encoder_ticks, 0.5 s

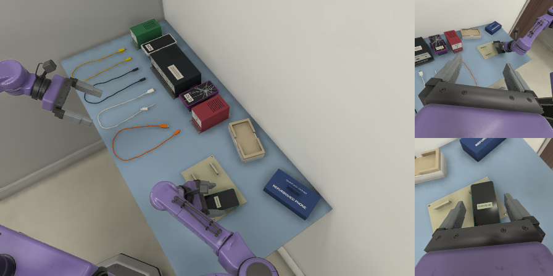R joints 81 64 81 133 -17 137 69, 448 -323 62, 43 -61 -67, -81 -59 1, 88. L joints 164 31 19 111 46 -49 102, 500 76 320, 22 -84 -50, -97 -26 1, 94. Torso joints 681. Base. Camera 108 -416 1023, 49 18 -85, 34 -94 0
2969,2780,2965,3556,1858,3606,2837,88,3915,2400,2262,3311,2570,1492,3204,94,681,0,0,2048

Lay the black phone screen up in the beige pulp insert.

2925,2783,2963,3528,1859,3545,2879,88,3915,2400,2262,3310,2570,1492,3204,94,681,0,0,2048
